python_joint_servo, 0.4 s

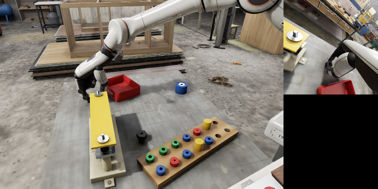R joints 52 50 63 14 40 -50, 617 -587 876, 0 -1 -100, 88 -47 0, 14, tips 21 38 177, 22 84 179, 9 64 89, -14 61 79, -31 59 72. Torso joints 477. Base. Camera 815 68 1284, -48 -71 -52, -83 56 -1
arm.servo_j([0.899, 0.877, 1.099, 0.248, 0.695, -0.872])
arm.gripper.move(0.014)
arm.move_thumb(0.021, 0.038, 0.177)
arm.move_index(0.022, 0.084, 0.179)
arm.move_middle(0.009, 0.064, 0.089)
arm.move_ring(-0.014, 0.061, 0.079)
arm.move_little(-0.031, 0.059, 0.072)
torso.move(0.477)
base.move(0.000, 0.000, 0.000)

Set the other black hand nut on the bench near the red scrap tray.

arm.servo_j([0.899, 0.878, 1.099, 0.249, 0.695, -0.872])
arm.gripper.move(0.019)
arm.move_thumb(0.020, 0.036, 0.177)
arm.move_index(0.022, 0.087, 0.179)
arm.move_ring(-0.015, 0.061, 0.079)
arm.move_little(-0.030, 0.059, 0.072)
